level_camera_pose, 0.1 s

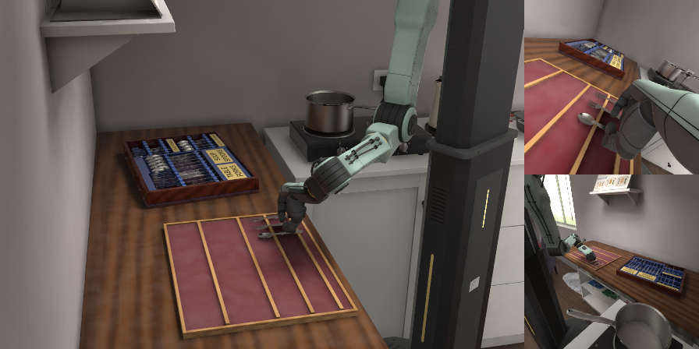R 58 776 1497, -24 96 10, -21 -15 97, 5, tips 22 39 128, 24 74 130, 8 52 90, -13 48 79. Base. Camera 813, 0 39 92, 100 0 0
R514694624476596510479485597005t500500500i500500500m500500500r500500500 B500500500

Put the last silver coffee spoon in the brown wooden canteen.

R515694624476597509479486597005t500501500m500500499
